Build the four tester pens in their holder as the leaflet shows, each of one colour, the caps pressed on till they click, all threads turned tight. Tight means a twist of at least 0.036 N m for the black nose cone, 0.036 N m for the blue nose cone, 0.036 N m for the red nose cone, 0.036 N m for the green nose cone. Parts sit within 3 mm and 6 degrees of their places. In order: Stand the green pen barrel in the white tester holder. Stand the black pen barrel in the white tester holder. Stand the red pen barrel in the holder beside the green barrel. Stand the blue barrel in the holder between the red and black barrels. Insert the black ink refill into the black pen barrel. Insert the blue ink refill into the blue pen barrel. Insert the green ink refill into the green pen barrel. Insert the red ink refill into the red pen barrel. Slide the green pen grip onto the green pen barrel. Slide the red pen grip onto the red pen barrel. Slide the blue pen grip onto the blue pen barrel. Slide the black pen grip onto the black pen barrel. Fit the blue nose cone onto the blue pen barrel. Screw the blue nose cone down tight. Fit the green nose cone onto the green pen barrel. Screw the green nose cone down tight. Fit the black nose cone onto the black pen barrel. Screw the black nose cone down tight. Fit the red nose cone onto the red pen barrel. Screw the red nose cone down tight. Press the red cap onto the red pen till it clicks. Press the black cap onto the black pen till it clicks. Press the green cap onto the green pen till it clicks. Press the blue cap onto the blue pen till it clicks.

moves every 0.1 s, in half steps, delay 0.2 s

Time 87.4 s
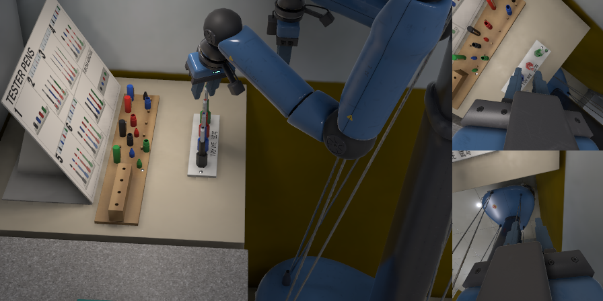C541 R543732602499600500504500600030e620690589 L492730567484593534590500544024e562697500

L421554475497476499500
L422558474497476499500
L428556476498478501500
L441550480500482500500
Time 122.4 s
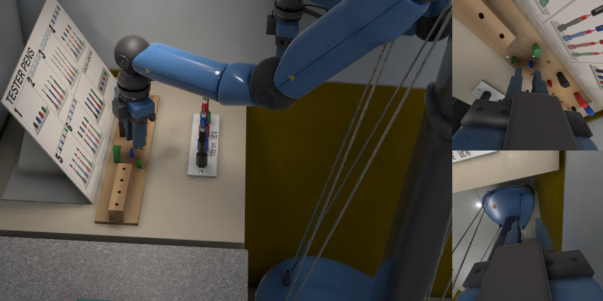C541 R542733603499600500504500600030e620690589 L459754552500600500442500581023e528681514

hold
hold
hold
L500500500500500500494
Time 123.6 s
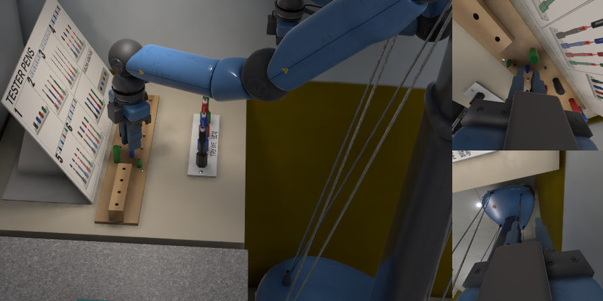C541 R542733602499600500504500600030e620690589 L457757552500600500438500579017e526679515

L500526500
L500524500
L500516500
L500508500
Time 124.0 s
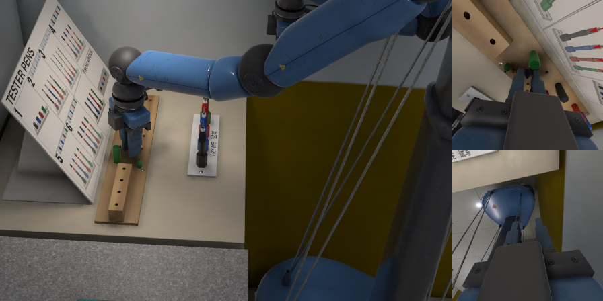C541 R542733602499600500504500600030e620690589 L457762552500600500438500579017e524677517

hold
hold
hold
L500500500500500500483
hold
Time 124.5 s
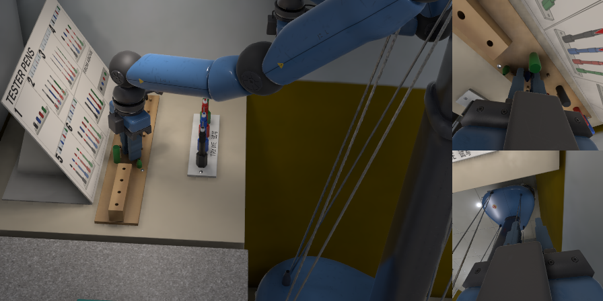C541 R542733602499600500504500600030e620690589 L457763552500600500438500579017e523677517

hold
hold
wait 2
L500490500500498500500
L502476499500494500500
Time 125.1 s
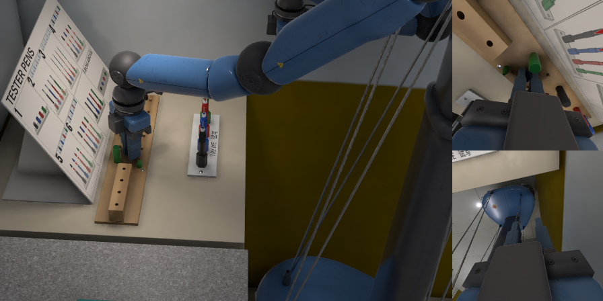C541 R542733602499600500504500600030e620690589 L457763552500600500438500579011e523677517

L507456501502486499500
L515438504502472499500
L532428506500458500500
L556424510500446500500
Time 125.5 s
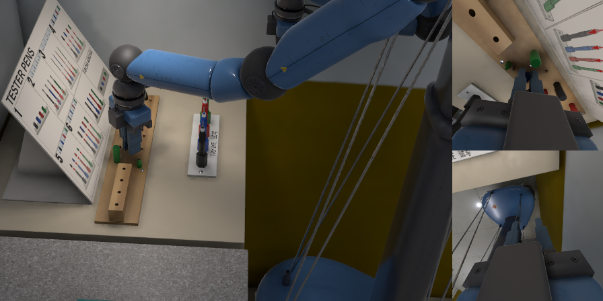C541 R542733603499600500504500600030e620690589 L458756552500600501432499573011e528681514

L573432513499440498500
L583444515499438498500
L590452516501438497500
L593454517502438499500
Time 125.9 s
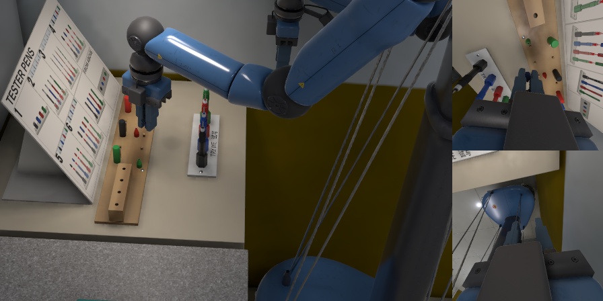C541 R542733602499600500504500600030e620690589 L471740555499600501408499539011e541689511

L588460515500444500500
L576472514499454498500
L557486512501468497500
L535500507501480497500
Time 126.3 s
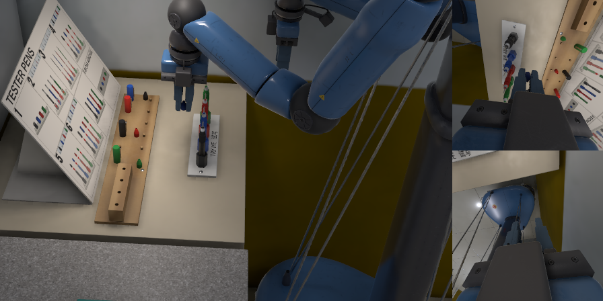C541 R543733602499600500504500600030e620690589 L490731558498600501400498496011e552694509

L517508503499490498500
hold
hold
hold
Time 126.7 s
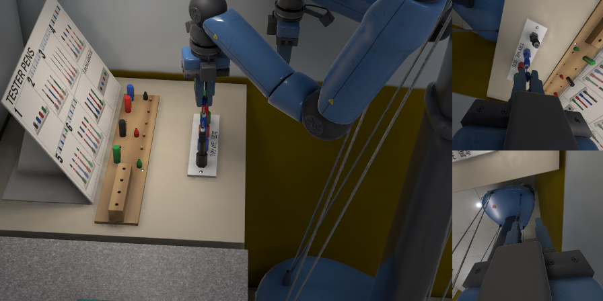C541 R542733602499600500504500600030e620690589 L497730560499600501401499483011e554694508

hold
L500502500
L500506500
L502514499
L502518499
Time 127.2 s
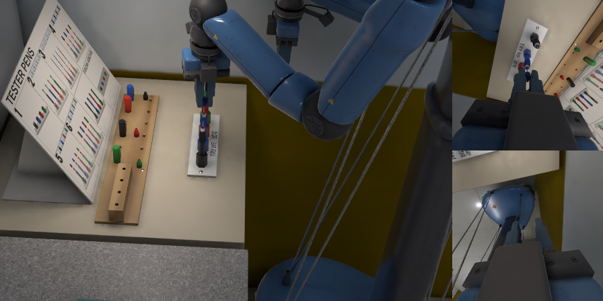C541 R542733602499600500504500600030e620690589 L497731560499600501401499483011e554694508

L500518500
L500514500
L500510500
L500508500
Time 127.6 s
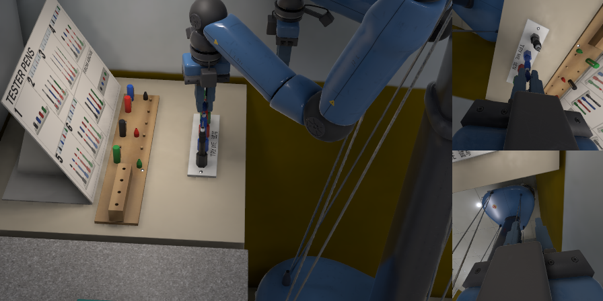C541 R542733602499600500504500600030e620690589 L497734559499600500401499483011e555695507

L500508500
L500506500
L500504500
hold
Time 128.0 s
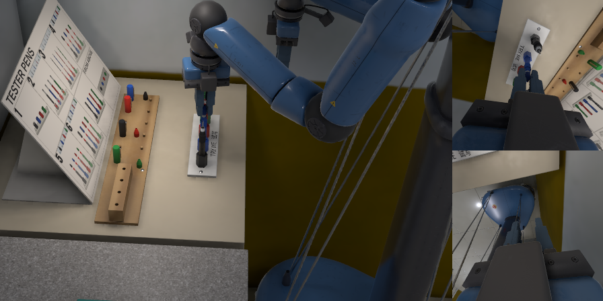C541 R542733602499600500504500600030e620690589 L497737559499600501401499483011e556695507

hold
hold
L500502500500500500506
L500504500500506500500
L500504500500546500500
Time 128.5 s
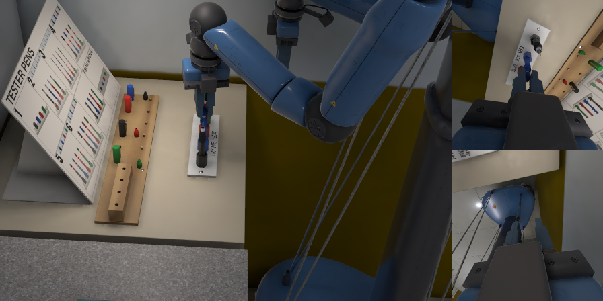C541 R542733602499600500504500600030e620690589 L497737559499600501401499483011e556695507

L500502500501588502500
L500502500501604502500
L500502500500606500500
L500502500500608500500
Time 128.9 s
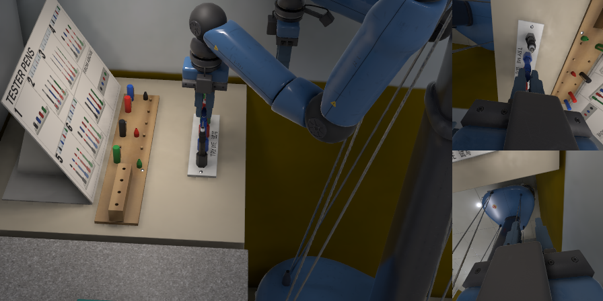C541 R543732602499600500504500600030e620690589 L497738559499600501402499517011e556695506

L500502500500608500500
L500502500500606500500
L500502500500608500500
L500502500500608500500
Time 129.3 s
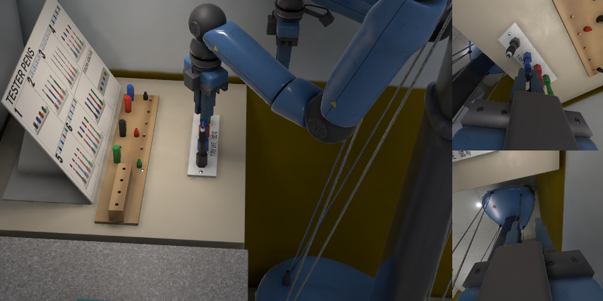C541 R543733602499600500504500600030e620690589 L497738559500600501454499589012e556695507

L500502500499608498500
L500502500499608498500
L500502500500608500500
L500502500500608500500
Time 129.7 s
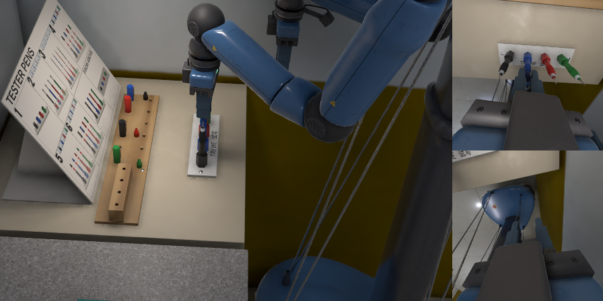C541 R543733602499600500504500600030e620690589 L497738559501600501535499594012e555695507

L502502499500606500500
L502502499500608500500
L500502500500608500500
L500502500500606500500
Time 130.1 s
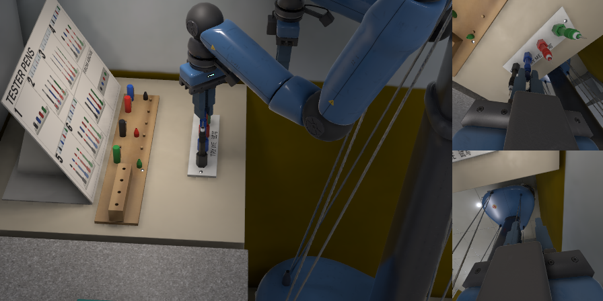C541 R543733602499600500504500600030e620690589 L497738559501600500593499538012e555695507

L502502499500606500500
L502502499500608500500
L500502500500606500500
L500502500500606500500
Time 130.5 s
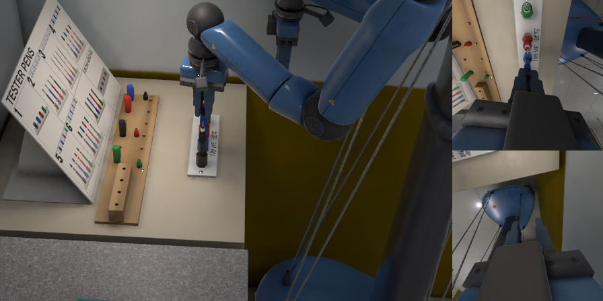C541 R542733602499600500504500600030e620690589 L497738559501600499590499457012e555695507

L502502499500608500500
L502502499501608502500
L500502500501606502500
L500502500500606500500
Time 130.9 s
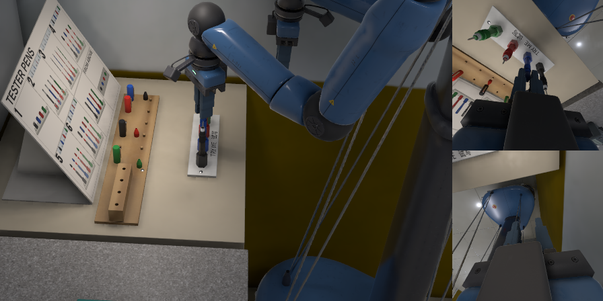C541 R542733602499600500504500600030e620690589 L497738560500600499529499404012e555695507

L500502500500598500500
L500502500500560500500
L500502500500520500500
hold
